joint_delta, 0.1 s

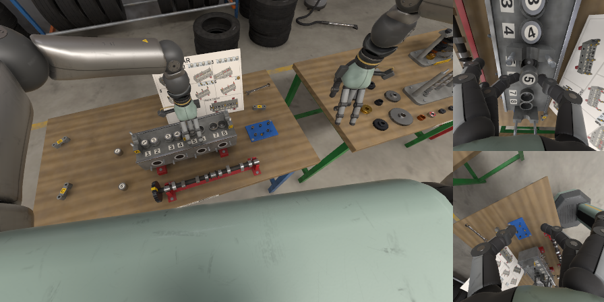R joints 122 65 -127 100 -80 12 -49, 492 -443 314, -1 0 -100, -99 17 1, 42, tips 0 -31 145, 23 102 129, 0 29 147, -23 102 129. L joints 93 17 -114 86 -67 4 -12, 550 82 178, 1 0 -100, 99 16 0, 27, tips 0 24 145, 23 -78 144, 0 -21 146, -23 -80 145. Torso joints 857. Base. Camera 118 -11 783, 44 -6 -90, -13 -99 0

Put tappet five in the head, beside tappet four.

R500500500500500500500501t500499500i500500500m500500500r500500500 L500503500503500499499485t500490497i500500500m500515495r500500500 B500500500
